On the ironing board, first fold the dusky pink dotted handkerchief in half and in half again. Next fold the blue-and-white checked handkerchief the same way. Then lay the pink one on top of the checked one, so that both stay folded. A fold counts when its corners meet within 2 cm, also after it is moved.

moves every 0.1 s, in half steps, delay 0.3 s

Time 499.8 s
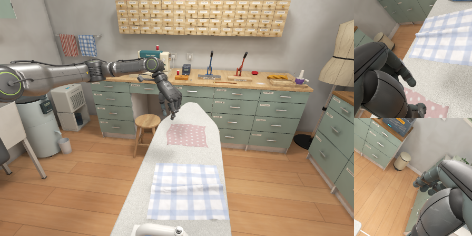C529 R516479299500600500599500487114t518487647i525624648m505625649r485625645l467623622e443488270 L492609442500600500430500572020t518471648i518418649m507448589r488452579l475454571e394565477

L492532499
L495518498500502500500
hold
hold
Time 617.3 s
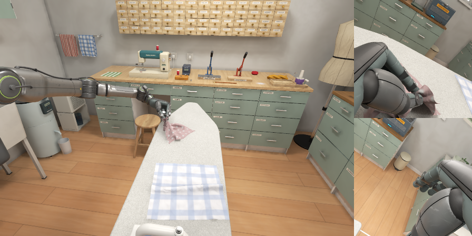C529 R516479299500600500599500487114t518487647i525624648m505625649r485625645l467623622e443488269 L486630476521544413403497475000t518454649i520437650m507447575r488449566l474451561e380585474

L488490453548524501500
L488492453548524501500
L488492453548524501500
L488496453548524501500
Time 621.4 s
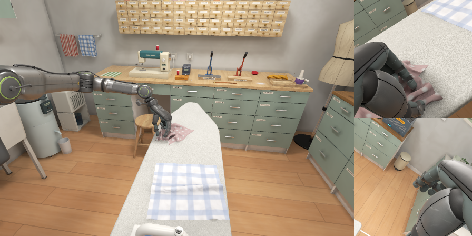C529 R516479299500600500599500487114t518487647i525624648m505625649r485625645l467623622e442487270 L481644456494598480405500530012t518466648i518423649m508448588r488452579l474454571e377578477

L501442512511496496500
L507442525518492495500
L510446537525490493500
L512452542527488492500
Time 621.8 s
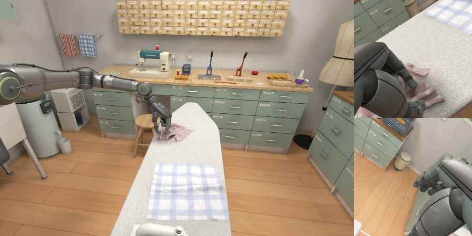C529 R516479299500600500599500487114t518487647i525624648m505625649r485625645l467623622e442487270 L482639457494598482405500530012t518466648i518423649m508448588r488452579l474454571e377573478

L511460540525488493500
L508472527518490495500
hold
hold
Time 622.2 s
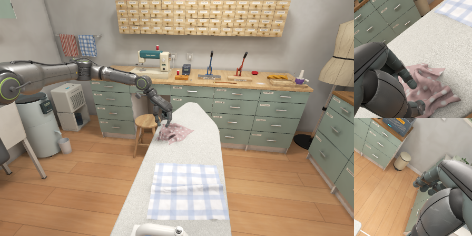C529 R516479299500600500599500487114t518487647i525624648m505625649r485625645l467623622e442487270 L484631463498600494403500525012t518466648i518423649m508448588r488452579l474454571e377562480

hold
hold
hold
L499502482500492504500
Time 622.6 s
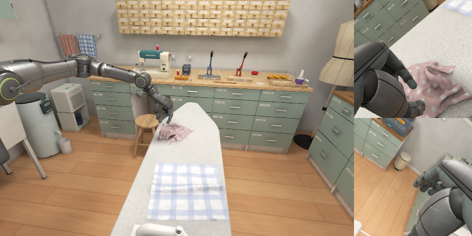C529 R516479299500600500599500487114t518487647i525624648m505625649r485625645l467623622e442487270 L485629466500600500402500521012t518466648i518423649m508448588r488452579l474454571e377557481

L503508464499482506500
L508516442500472511500
L515520428501464513500
L518522420502458516500
L519522419501456518500
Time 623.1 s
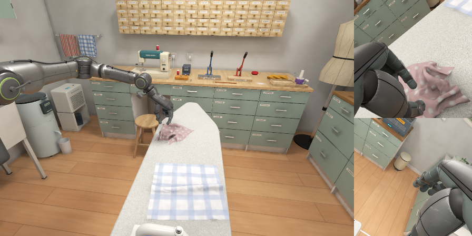C529 R516479299500600500599500487114t518487647i525624648m505625649r485625645l467623622e442487270 L485630463498600500401498517012t518466648i518423649m508448588r488452579l474454571e377559481

L517522422502456516500
L514522430502460516500
L509526445501470512500
L506532461501482507500
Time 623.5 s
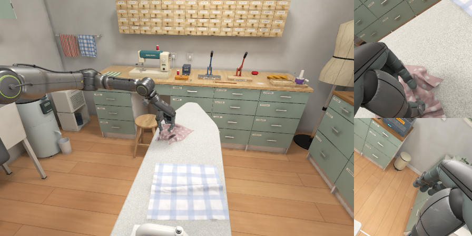C529 R516479299500600500599500487114t518487647i525624648m505625649r485625645l467623622e442487270 L488634452489599498401489495012t518466648i518423649m508448588r488452579l474454571e383575477

L501538478
L499538488
L498536495
L496530498500500500500
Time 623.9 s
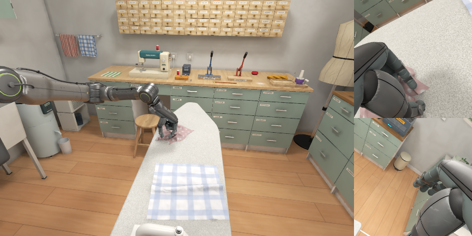C529 R516479299500600500599500487114t518487647i525624648m505625649r485625645l467623622e442487270 L489639443483599496404483479012t518466648i518423649m508448588r488452579l474454571e392591469

hold
L499508497500498500500
L512500488500492500500
L523498477500484500500
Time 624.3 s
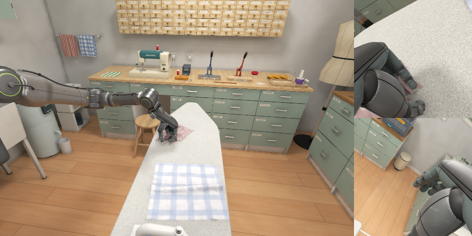C529 R516479299500600500599500487114t518487647i525624648m505625649r485625645l467623622e442487270 L489644443483598496404483479012t518466648i518423649m508448588r488452579l474454571e392597466

L535498470500478500500
L539498467500474500500
L541498466500474500500
L542496464502474501500
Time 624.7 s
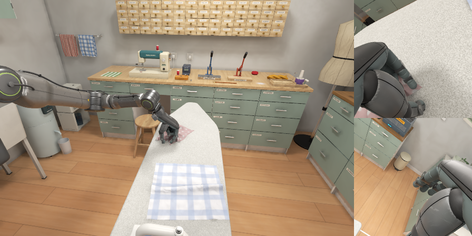C529 R516479299500600500599500487114t518487647i525624648m505625649r485625645l467623622e442487270 L491645441483598495405482474012t518466648i518423649m508448588r488452579l474454571e393600464

L541496466502474501500
L544498469502472501500
L546498475501472498500
L549496478501474498500
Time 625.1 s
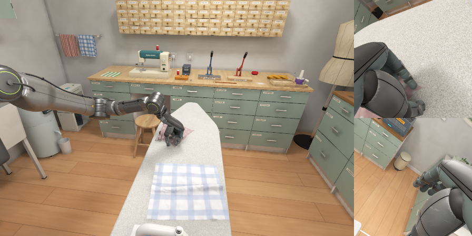C529 R516479299500600500599500487114t518487647i525624648m505625649r485625645l467623622e442487270 L498645436484598493410482461012t518466648i518423649m508448588r488452579l474454571e402607456

L550496481501474498500
L550496481500474500500
L550498481502474501500
L550498481502474501500
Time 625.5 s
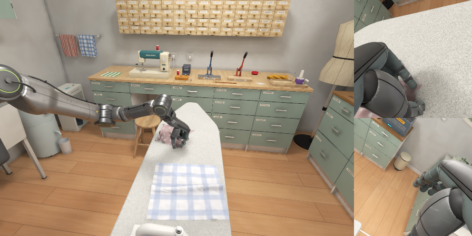C529 R516479299500600500599500487114t518487647i525624648m505625649r485625645l467623622e442487270 L506645432485598490416482448012t518466648i518423649m508448588r488452579l474454571e411612447

L549496478503474499500
L548496475501474498500
L545496472501474498500
L544498469501474498500
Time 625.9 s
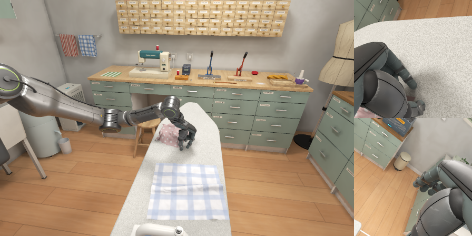C529 R516479299500600500599500487114t518487647i525624648m505625649r485625645l467623622e442487270 L514645430486598489424482437012t518466648i518423649m508448588r488452579l474454571e420614439

L542496468502474501500
L541498466502474501500
L541496466500474500500
L538494469501476498500
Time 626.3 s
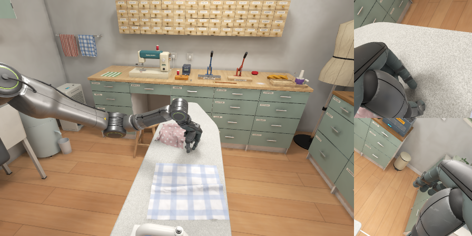C529 R516479299500600500599500487114t518487647i525624648m505625649r485625645l467623622e442487270 L522645426488598487434482427012t518466648i518423649m508448588r488452579l474454571e429615430

L528480477501482498500
L513464490
L500454509503500497500
L491452531510508493500
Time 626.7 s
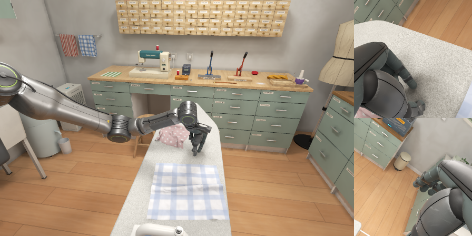C529 R516479299500600500599500487114t518487647i525624648m505625649r485625645l467623622e442487270 L529645421490598485445482419012t518466648i518423649m508448588r488452579l474454571e437614421

L483456558514518489500
L478460580520524485500
L475468585520526485500
L478472575517522486500
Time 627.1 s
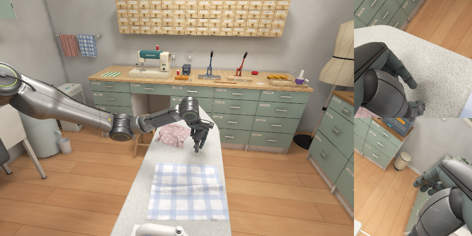C529 R516479299500600500599500487114t518487647i525624648m505625649r485625645l467623622e442487270 L530639423492599488445485418012t518466648i518423649m508448588r488452579l474454571e439612420

L484480550
L491488525506508496500
hold
hold
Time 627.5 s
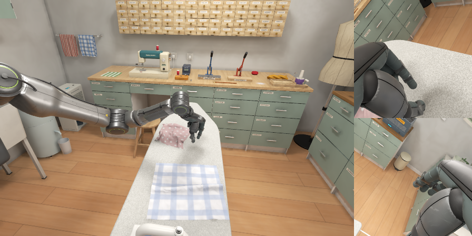C529 R516479300500600500599500487114t518487647i525624648m505625649r485625645l467623622e442487270 L527635436499600498434498425012t518466648i518423649m508448588r488452579l474454571e431611432

hold
hold
hold
hold
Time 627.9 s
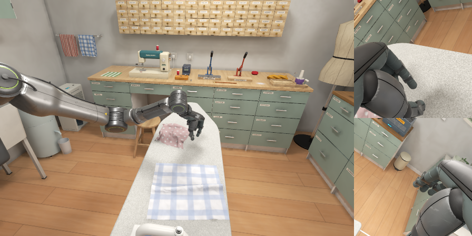C529 R516479299500600500599500487114t518487647i525624648m505625649r485625645l467623622e442487270 L526634438499600500432500426012t518466648i518423649m508448588r488452579l474454571e429610435

L498498499
hold
L498498499
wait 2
L485496504501508498500t500504500i500496500
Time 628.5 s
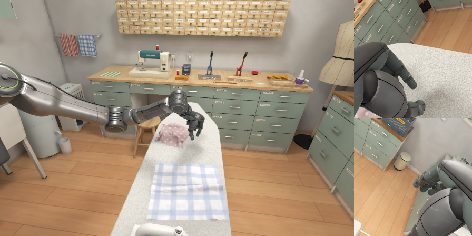C529 R516479299500600500599500487114t518487647i525624648m505625649r485625645l467623622e442487270 L526634438499600500432500426012t518466648i518423649m508448588r488452579l474454571e429610435

L471496511501518498500t500508500i500493500
L454496521501530498500
L440494526498540499500i500496500
L432494531498546499500
L429494532498550499500
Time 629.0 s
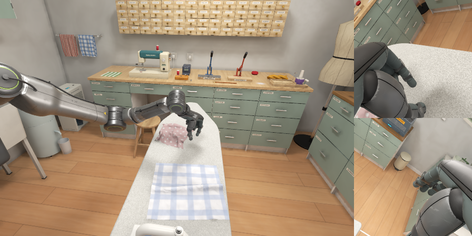C529 R516479299500600500599500487114t518487647i525624648m505625649r485625645l467623622e442487270 L524634439500600501429500430020t518471648i518418649m507448588r488452579l474454571e427610437

L427494531500552500500
L427494531499552502500
L427494531499552502500
L427494531497552501500
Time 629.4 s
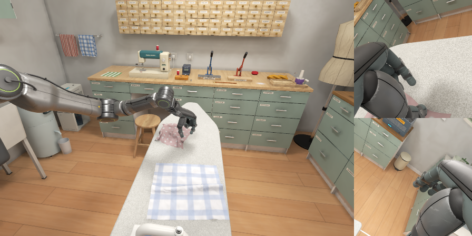C529 R516479300500600500599500487114t518487647i525624648m505625649r485625645l467623622e442487270 L515634444500600501414501449024t518473648i518416649m507448588r488452579l474454571e414606451

L427494531498550499500
L427494531498550499500
L427494531498550499500
L430494530498548499500
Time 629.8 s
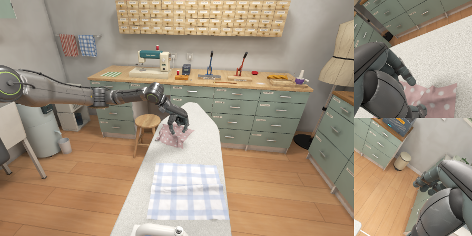C529 R516479299500600500599500487114t518487647i525624648m505625649r485625645l467623622e442487270 L504633449500600501403500475024t518473648i518415649m507448588r488452579l474454571e399596465

L440494526498542499500
L454494521498534499500
L470494513
hold
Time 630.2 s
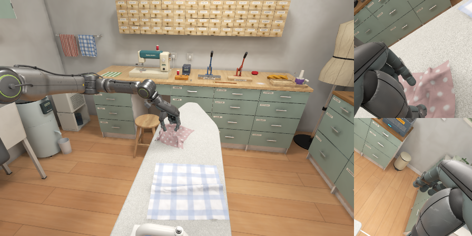C529 R516479299500600500599500487114t518487647i525624648m505625649r485625645l467623622e442487270 L493633453500600500400500501024t518473648i518415649m507448588r488452579l474454571e385580475

L493496501500504500500
hold
hold
hold
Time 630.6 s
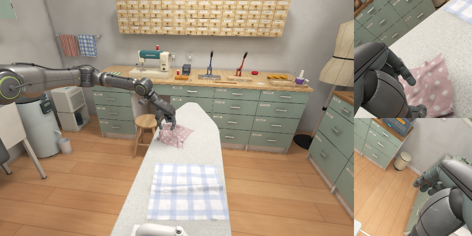C529 R516479299500600500599500487114t518487647i525624648m505625649r485625645l467623622e442487270 L488633456500600500401500513024t518473648i518415649m507448588r488452579l474454571e380571478

L492502492500504500500t500502500i500498500
L491508485500510500500t500505500i500495500
L490514478500516500500t500508500i500492500
L489516475500518500500t500510500i500490500
L489516475500518500500t500511500i500489500
L489516475500518500500t500511500i500490500
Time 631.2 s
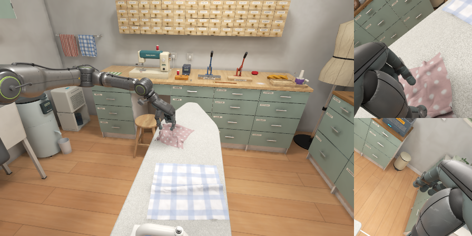C529 R516479299500600500599500487114t518487647i525624648m505625649r485625645l467623622e442487270 L488633455500600500401500515027t518475648i518413649m507448588r488452579l474454571e379571478

L489516475500518500500
L489516475500518500500
L491518476500518500500
L492520479500518500500
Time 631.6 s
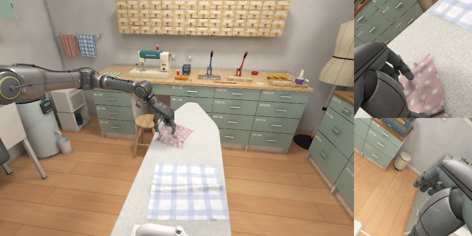C529 R516479299500600500599500487114t518487647i525624648m505625649r485625645l467623622e442487270 L487636452500600500403500524047t518488648i518400649m507448588r488452579l474454571e379574478

L493526482
L493530486
L495532491
L495532496
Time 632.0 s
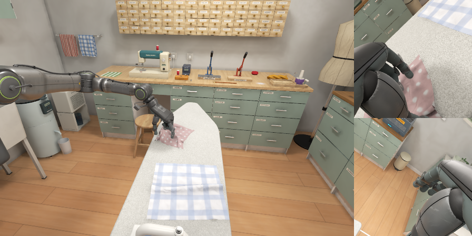C529 R516479299500600500599500487114t518487647i525624648m505625649r485625645l467623622e442487270 L486640448500600500406500534052t518492648i518397649m507448588r488452579l474454571e379578476

L496522498
hold
hold
hold
